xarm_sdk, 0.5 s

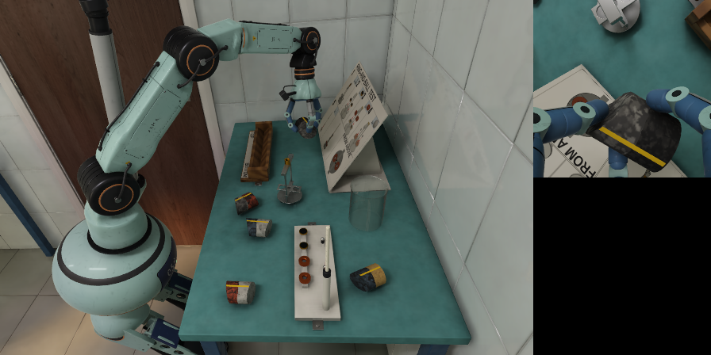R 457 310 1000, 1 -26 -96, -29 92 -25, 42, tips 0 -21 143, 30 14 146, -29 12 146. Base. Camera 440 -637 1545, -10 79 -61, 99 6 -9
arm.set_servo_cartesian([457.4, 309.7, 1000.5, -165.3, -3.8, -163.7])
arm.set_gripper_position(250)
arm.move_thumb(0.0, -21.4, 143.4)
arm.move_index(30.1, 14.3, 146.0)
arm.move_middle(-29.5, 12.2, 145.8)
base.move(0.0, 0.0, 0.0)

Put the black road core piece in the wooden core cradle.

arm.set_servo_cartesian([386.2, 414.2, 969.9, -165.5, -2.5, -170.6])
arm.set_gripper_position(162)
arm.move_thumb(0.0, -14.6, 140.5)
arm.move_index(5.1, 7.3, 136.0)
arm.move_middle(-4.5, 6.3, 135.8)
base.move(0.1, -0.1, 0.0)
